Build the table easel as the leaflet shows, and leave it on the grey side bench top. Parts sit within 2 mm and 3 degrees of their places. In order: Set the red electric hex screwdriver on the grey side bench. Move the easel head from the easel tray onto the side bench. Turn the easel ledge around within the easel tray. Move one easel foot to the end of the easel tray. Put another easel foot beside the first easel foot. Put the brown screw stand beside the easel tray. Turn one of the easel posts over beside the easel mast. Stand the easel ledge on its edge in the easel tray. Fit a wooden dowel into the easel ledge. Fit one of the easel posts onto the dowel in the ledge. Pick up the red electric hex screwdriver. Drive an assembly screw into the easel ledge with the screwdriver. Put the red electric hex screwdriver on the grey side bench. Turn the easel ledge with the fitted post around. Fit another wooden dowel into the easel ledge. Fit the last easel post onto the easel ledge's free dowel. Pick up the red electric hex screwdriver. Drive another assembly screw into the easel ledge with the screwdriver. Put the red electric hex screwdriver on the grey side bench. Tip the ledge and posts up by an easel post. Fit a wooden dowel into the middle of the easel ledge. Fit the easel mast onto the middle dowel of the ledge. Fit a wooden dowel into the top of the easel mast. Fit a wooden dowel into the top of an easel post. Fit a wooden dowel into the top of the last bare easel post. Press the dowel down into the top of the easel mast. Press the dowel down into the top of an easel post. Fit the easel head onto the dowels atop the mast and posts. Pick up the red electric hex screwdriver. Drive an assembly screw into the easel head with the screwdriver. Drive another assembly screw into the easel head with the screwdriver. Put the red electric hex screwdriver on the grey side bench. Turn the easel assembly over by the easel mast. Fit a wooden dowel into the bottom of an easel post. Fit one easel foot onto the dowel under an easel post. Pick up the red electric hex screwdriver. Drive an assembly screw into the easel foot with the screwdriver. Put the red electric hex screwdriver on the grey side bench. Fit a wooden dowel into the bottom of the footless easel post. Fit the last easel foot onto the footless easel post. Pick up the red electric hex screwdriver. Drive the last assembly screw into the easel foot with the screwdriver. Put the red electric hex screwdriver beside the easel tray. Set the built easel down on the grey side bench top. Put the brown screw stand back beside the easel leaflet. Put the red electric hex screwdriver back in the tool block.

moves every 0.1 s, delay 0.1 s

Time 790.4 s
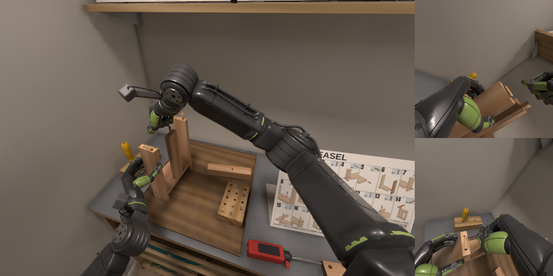C538 R461578355480598491457499590000t535565602i521542563m505540564r490538559l478538554e549567322 L452601345543499590590501457053t514487624i521419625m504419625r487418622l473424609e412628234 E487538

R508503515498506501500
R504505507499503500500
R501505502
hold
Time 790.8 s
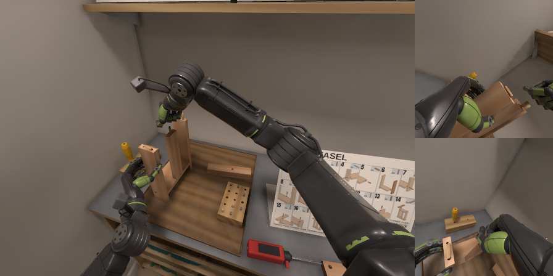C538 R463580361478597490464501593000t535565602i521542563m505540564r490538559l478538554e549568321 L452601345543499590590501457053t514487624i521419625m504418625r487418622l473424609e412628234 E487538

hold
hold
hold
hold
